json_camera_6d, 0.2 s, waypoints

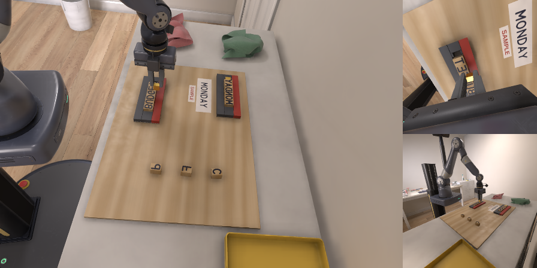R -137 -160 829, -10 61 79, 99 11 4, 17. Camera 647, 10 -60 -79
{"arm": {"position": [-0.137, -0.160, 0.829], "rotation": [0.067, -0.787, 0.614, 0.993, 0.113, 0.036], "gripper": 0.017}}

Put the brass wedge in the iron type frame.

{"arm": {"position": [-0.150, -0.193, 0.857], "rotation": [0.041, -0.796, 0.605, 0.994, 0.094, 0.057], "gripper": 0.010}}
